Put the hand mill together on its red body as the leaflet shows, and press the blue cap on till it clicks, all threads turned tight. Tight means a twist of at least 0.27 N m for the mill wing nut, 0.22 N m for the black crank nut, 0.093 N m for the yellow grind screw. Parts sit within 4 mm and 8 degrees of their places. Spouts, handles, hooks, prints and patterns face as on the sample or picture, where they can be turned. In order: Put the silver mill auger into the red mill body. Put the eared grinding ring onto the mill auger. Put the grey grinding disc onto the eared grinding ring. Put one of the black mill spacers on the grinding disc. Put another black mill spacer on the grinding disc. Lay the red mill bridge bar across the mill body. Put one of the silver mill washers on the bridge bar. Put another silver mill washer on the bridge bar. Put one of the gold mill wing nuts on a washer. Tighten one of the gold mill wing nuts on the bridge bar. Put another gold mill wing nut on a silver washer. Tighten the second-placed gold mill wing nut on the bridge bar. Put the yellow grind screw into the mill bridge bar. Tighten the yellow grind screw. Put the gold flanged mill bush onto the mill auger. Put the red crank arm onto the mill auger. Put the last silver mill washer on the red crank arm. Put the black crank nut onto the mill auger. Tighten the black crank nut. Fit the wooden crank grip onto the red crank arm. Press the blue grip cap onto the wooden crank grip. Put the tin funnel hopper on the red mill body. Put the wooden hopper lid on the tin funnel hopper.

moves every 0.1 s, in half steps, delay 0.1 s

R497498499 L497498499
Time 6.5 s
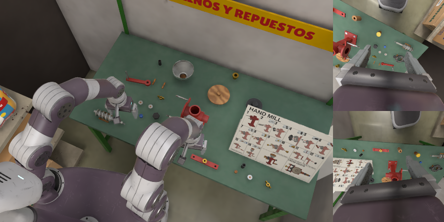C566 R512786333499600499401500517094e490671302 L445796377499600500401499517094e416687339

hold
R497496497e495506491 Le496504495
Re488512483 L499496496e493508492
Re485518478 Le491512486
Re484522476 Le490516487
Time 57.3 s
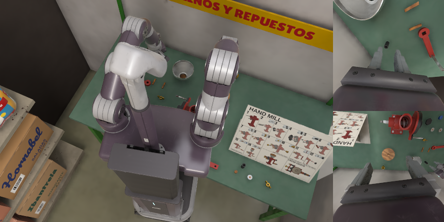C566 R548787411500600500402500518094e533682362 L476852483505599515414512451034e462737439

L501540531483488505500
L499538517487492504500
L499532504490496503500
L497518499496498501500
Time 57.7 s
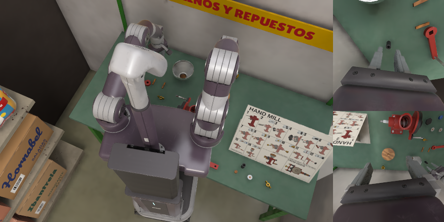C566 R548787411500600499402500518094e533682362 L477861491500600502418501443034e462753443

L499506498
hold
hold
L500516500
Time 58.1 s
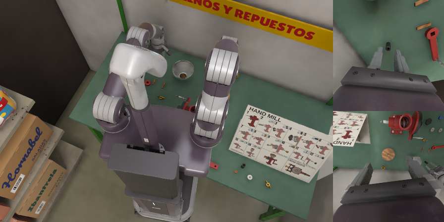C566 R548787411500600499402500518094e533682362 L477863491499600500418499442034e462757444

L500532500
L499538498
L499530498
L499526498
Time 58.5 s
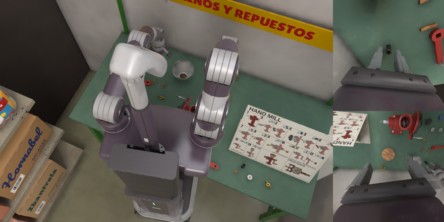C566 R548787411500600499402500518094e533682362 L477870491499600500418499442034e462762444

L499522498
L499514498
hold
L499500498
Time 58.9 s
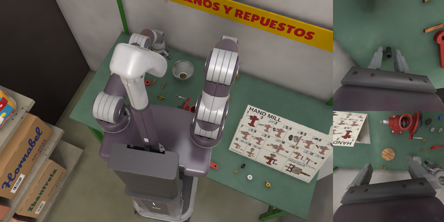C566 R548787411500600499402500518094e533682362 L477874491499600500418499442034e462767444

L497498499500500500466
hold
L499498498
hold
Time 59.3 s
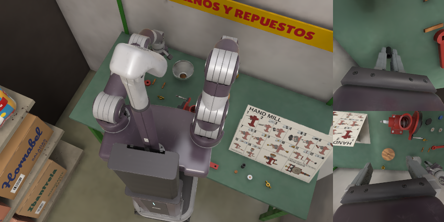C566 R548787411500600499402500518094e533682362 L477874491499600500418499442017e462768444

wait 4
L499476498
L499454498502500499500
L499446496506502498500
L499452490510504497500
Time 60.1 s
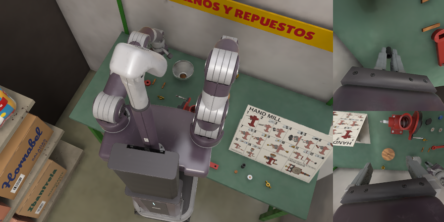C566 R548787411500600499402500518094e533682362 L477869491499600501418500443017e462762444

L498456482515508495500
L498458473521508493500
L497462465523508493500
L498466461525508492500
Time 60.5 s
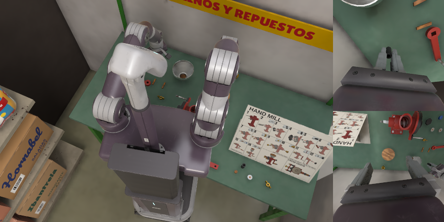C566 R548787411500600499402500518094e533682362 L477860488503599512416509447017e462747442

L500470454529506491500
L498470448530504489500
L499472444523504480500
L505476442516508470500
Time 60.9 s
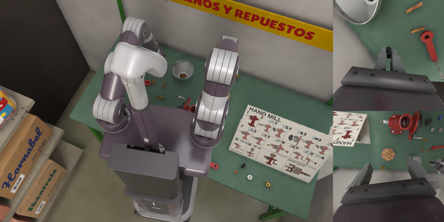C566 R548787411500600499402500518094e533682362 L476854478511594531415525454017e462734437

L510480438502508460500
L513482435491508450500
L515484435481510447500
L516484430474512445500
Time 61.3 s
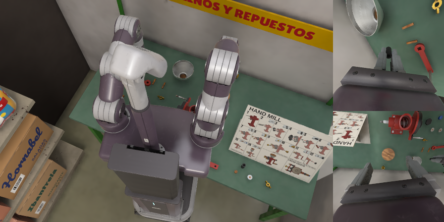C566 R548787411500600499402500518094e533682362 L478849466537587533423549459017e454730437

L515484428471516448500
L515484426472520450500
L515486428472526452500
L516486430475530453500
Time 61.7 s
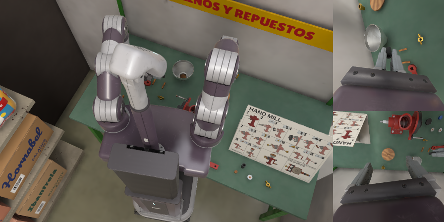C566 R548787411500600499402500518094e533682362 L482846451569572512439566455017e441735441

L516486432479534454500
L517486434482534455500
L520488437486534454500
L523488440488532454500
